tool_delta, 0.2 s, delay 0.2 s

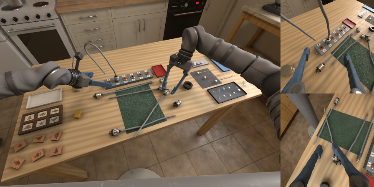R 144 495 412, -31 87 -39, -79 -1 61, 36. L -214 492 471, 39 71 59, 83 1 -56, 124. Camera 619, 0 79 61, 100 0 0

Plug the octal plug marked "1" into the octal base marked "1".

R506491473500500500574 L500500500500500500501
